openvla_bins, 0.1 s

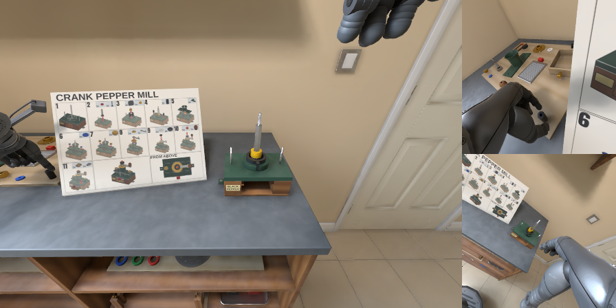R 89 -62 65, 0 87 50, 0 -50 87, 96, tips 15 -12 123, 21 106 124, 4 106 125, -13 107 122, -28 104 102. L -573 34 524, 13 71 69, 87 26 -42, 16, tips 15 -25 125, 15 -68 126, 7 -44 74, -10 -40 66, -21 -39 59. Base. Head 0 17. Camera 366, 0 -86 -52

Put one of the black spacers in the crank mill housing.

128 128 128 128 128 128 255 128 128 128 128 128 128 128 128 128 128 128 128 128 128 128 126 132 131 128 128 128 43 128 128 128 128 128 128 128 128 128 128 128 128 128 128 128 128 128 128 128 128
